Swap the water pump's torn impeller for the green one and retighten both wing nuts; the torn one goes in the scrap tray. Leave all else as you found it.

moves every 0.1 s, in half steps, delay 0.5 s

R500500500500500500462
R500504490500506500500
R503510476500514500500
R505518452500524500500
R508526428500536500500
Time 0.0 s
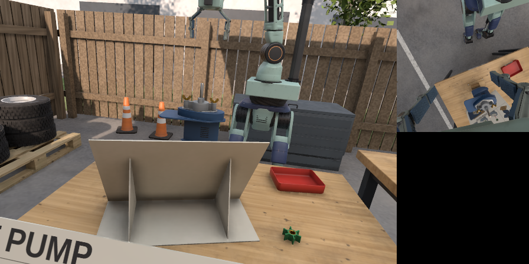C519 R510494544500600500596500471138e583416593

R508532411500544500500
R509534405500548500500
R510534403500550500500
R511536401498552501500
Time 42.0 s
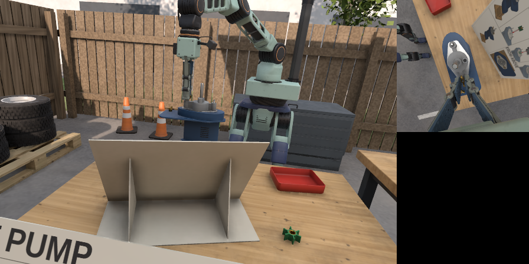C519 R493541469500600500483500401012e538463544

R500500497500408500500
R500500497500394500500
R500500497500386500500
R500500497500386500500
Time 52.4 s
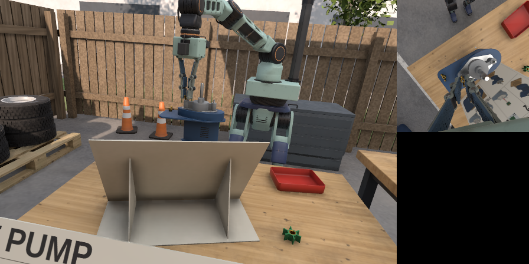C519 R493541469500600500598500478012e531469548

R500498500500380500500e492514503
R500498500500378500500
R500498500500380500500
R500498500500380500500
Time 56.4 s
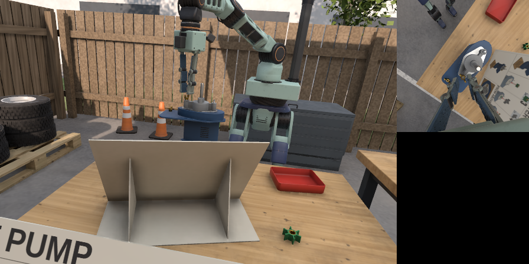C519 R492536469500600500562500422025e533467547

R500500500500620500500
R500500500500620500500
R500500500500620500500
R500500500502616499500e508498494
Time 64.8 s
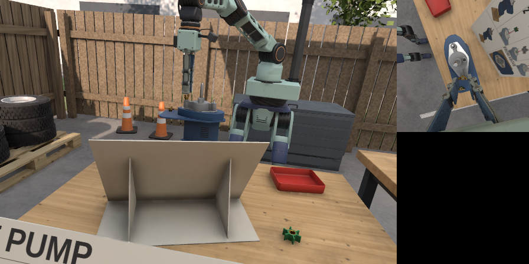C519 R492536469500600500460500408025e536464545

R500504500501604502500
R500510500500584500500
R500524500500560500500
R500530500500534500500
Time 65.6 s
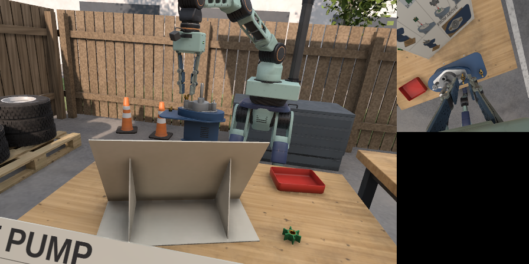C519 R493537469500600500405500532025e540462543

R500500500500500500475
hold
hold
hold
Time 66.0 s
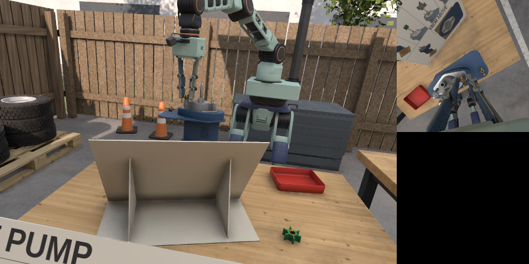C519 R493541469500600500410500543025e541462541

hold
hold
R500500500500488500500
R500500500500444500500
R500500500500402500500
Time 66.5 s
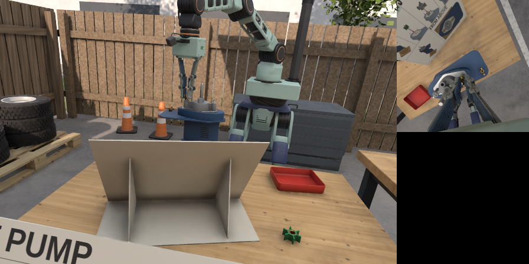C519 R493541469500600500410500543012e541462541

R500498500500382500500
R500498500500380500500
R500498500499382498500
R500498500499380498500e484508512
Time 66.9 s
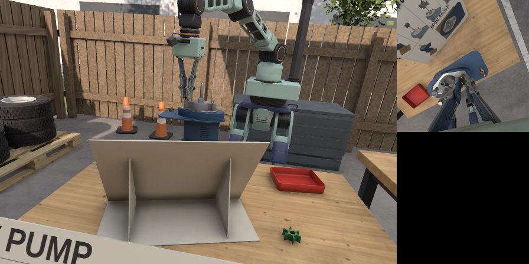C519 R493541469500600500406500535012e541462541

R500498500500380500500
R500498500499380498500
R500498500499380498500
R500498500500382500500e487512509
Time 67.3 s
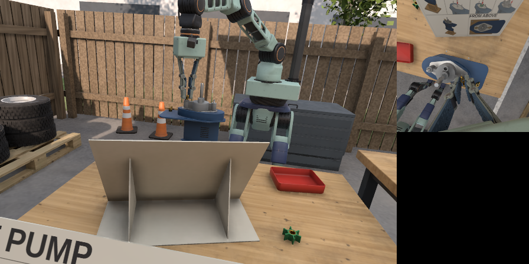C519 R493541469500600500419500442012e539463543

R500498500500380500500
R500498500499380498500
R500498500499380498500
R500498500500380500500
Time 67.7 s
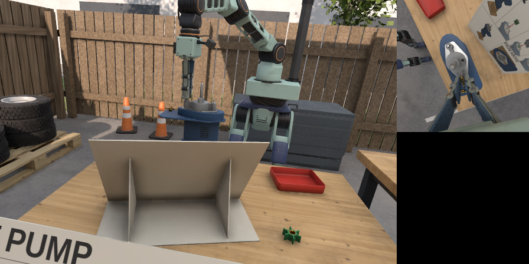C519 R493541469500600500483500401012e537464544

R500498500500382500500
R500498500499380498500e486512508
R500498500499380498500
R500498500500380500500
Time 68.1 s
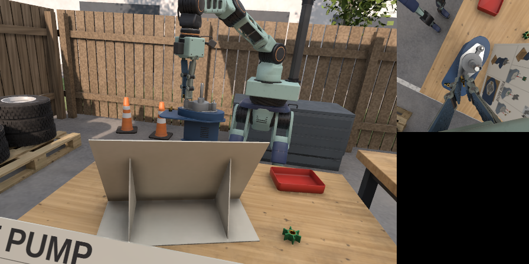C519 R493541469500600500575500434012e534466546

R500498500500380500500
R500498500499380498500e489514505
R500498500499380498500
R500498500500380500500
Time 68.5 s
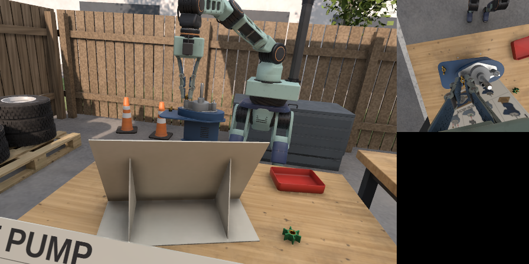C519 R493541469500600500600500506012e532468547

R500498500500380500500
R500498500500380500500e491512504
R500498500500380500500
R500498500499384498500
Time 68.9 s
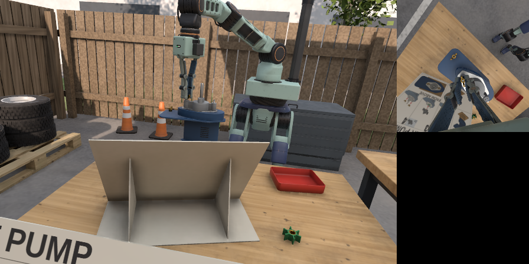C519 R493541469500600500558500582012e530470548

R500498500499388498500
R500496500500396500500e492516506
R500496500498430501500
R499496498497472500500
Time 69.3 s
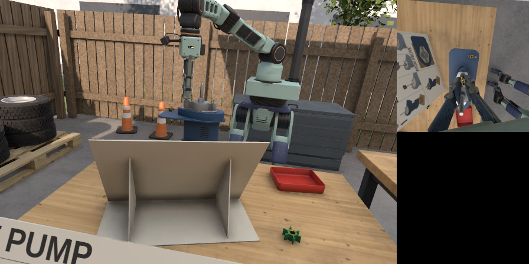C519 R493541469500600501472499596012e529472549

hold
R499496498500500500500
hold
hold
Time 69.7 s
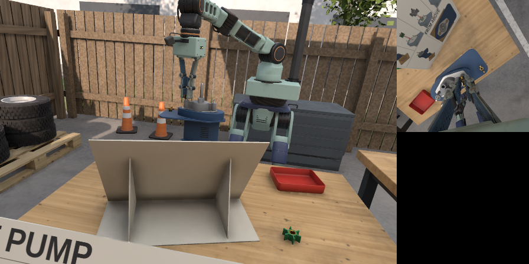C519 R493541469500600501412499548012e527475549

R500496500500500500513
hold
R500498500
hold
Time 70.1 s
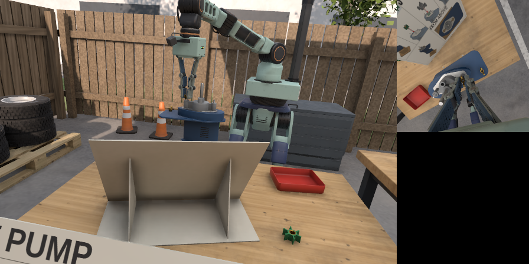C519 R493541469500600501409500542012e527475550

R500502500500502500500
R500490500500512500500
R500476500500528500500
R502474499500554500500e507492500
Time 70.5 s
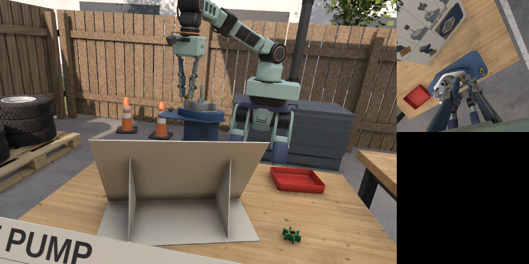C519 R492540469500600500409500542025e527475549

R500482500500578500500e504494499
R500494500500592500500e504494499
R500498500500598500500
R502500499500600500500
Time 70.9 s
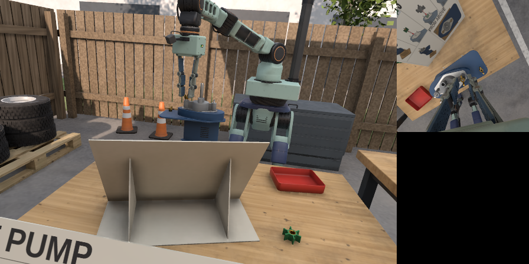C519 R492539469500600500412500548025e527475549

R500500500500600500500
R498500501500600500500
R498500501500600500500e502496499
R500500500502600499500
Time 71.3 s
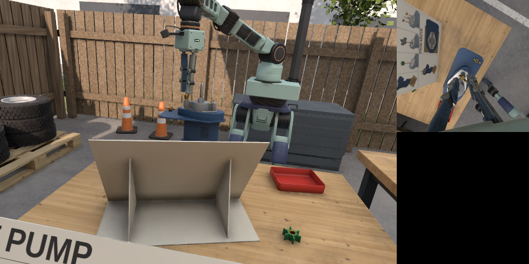C519 R492536469500600500454500589025e528473549

R501500502502602499500
R502500499500602500500
R500498500498600501500
R500500500500600500500e503494500
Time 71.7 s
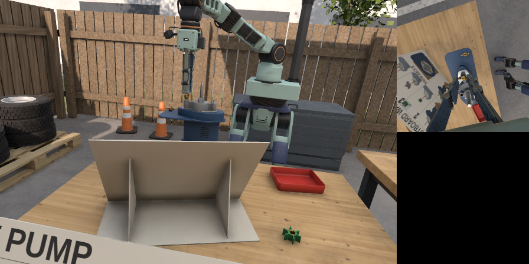C519 R492536469500600500527500596025e530471548

R501500502500600500500
R500504500500594500500
R500506500500582500500
R500518500500562500500
